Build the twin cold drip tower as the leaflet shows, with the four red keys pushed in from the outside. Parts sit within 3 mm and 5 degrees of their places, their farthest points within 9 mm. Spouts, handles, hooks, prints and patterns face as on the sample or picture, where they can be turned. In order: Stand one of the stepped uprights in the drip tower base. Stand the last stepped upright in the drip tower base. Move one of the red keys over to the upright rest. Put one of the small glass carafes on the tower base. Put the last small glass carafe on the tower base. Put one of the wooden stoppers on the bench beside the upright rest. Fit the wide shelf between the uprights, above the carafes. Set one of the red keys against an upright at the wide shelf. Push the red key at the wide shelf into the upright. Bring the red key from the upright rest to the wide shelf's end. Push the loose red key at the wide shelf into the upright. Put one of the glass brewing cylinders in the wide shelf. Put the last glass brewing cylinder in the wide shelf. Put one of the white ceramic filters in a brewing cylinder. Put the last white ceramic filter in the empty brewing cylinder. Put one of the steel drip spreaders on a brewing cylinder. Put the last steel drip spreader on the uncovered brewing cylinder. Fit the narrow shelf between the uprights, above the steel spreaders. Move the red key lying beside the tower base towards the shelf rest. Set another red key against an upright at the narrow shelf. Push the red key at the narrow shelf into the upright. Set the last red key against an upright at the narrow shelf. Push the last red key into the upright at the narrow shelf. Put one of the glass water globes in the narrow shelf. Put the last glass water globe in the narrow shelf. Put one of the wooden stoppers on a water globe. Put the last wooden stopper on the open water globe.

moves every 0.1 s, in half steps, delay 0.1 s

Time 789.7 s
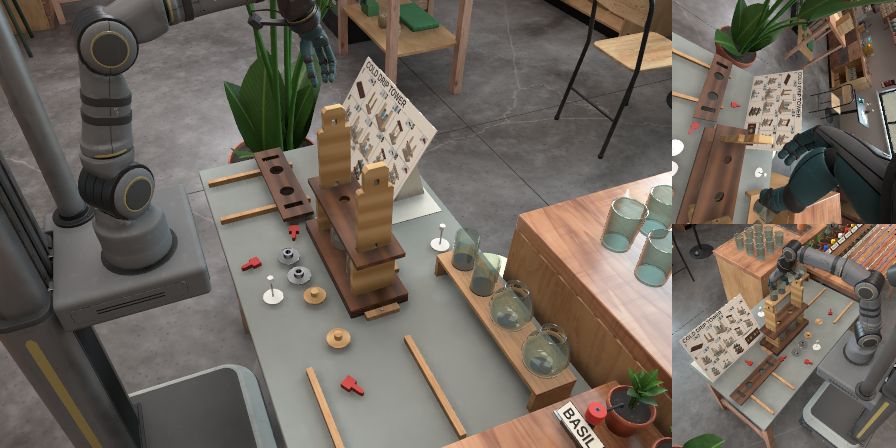C543 R489640502511591460543532585042t513512604i517566605m504567605e408598458

R455550499472540507500
R459552497471540506500
R460556496473540505500
R462560495473538502500
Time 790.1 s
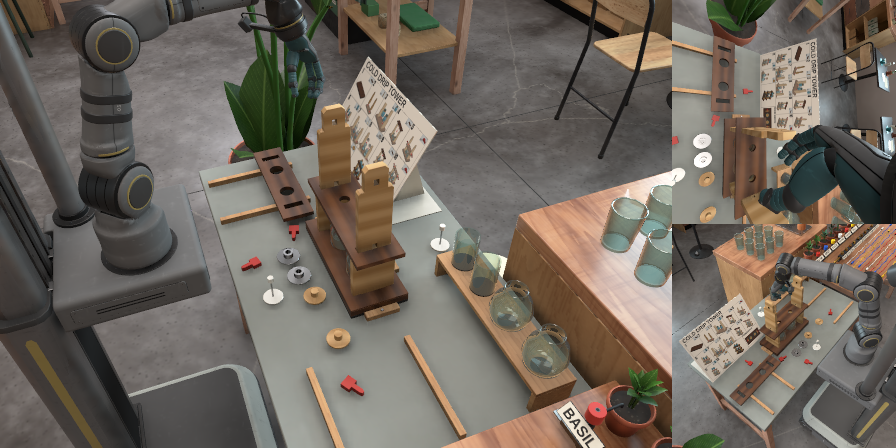C543 R480648502496583445558547566042t513512604i517566605m504567605e408598461

R461564493474538499500
R462566490474540495500
R462566488476540491500
R462568488477540486500
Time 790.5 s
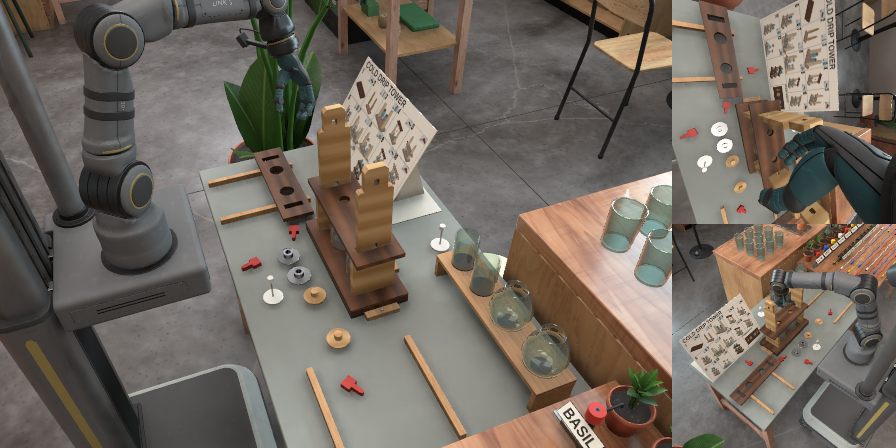C543 R473658501482573435571556543042t513512604i517567605m504567605e408599465

R464570487481540484500
R464572487483540480500
R467572487487538478500
R468570486489538474500e488510531
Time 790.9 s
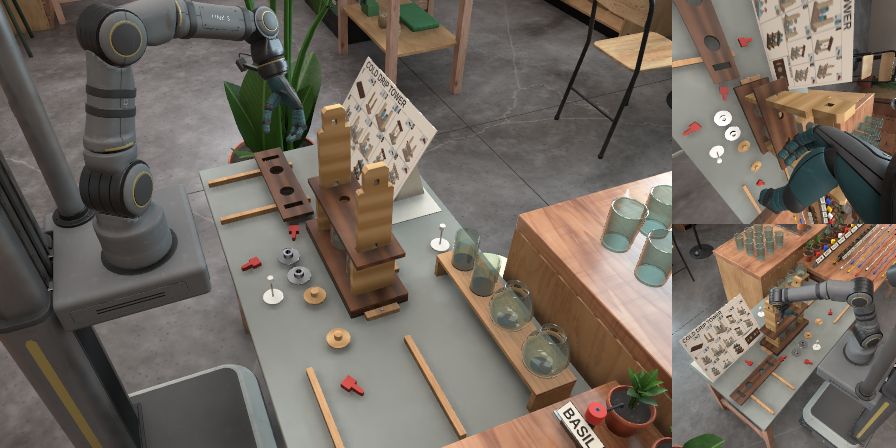C543 R466670499472567431583552517042t513512604i517567605m504567605e407600470

R470570485493538472500
R470568485496536470500
R472568484499536468500
R472566484504536467500
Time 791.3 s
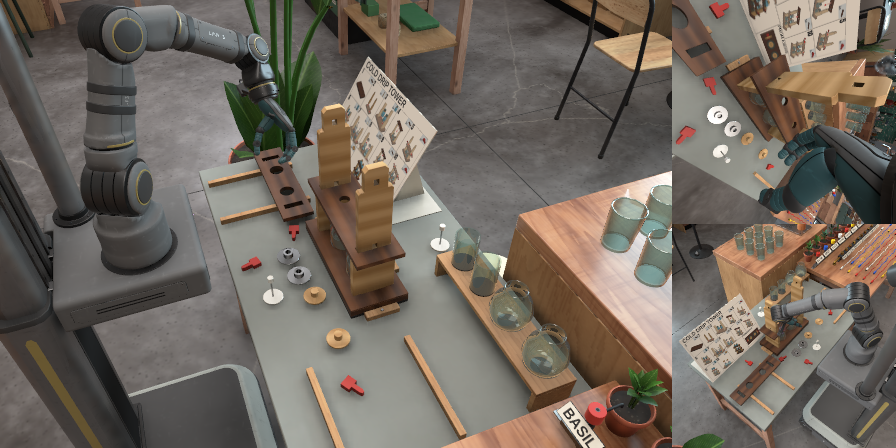C543 R460684496468569435593536493042t513512604i517567605m504567605e405602476

R474566483507536468500
R475564485509534469500
R476564484509534469500
R477566486511534468500
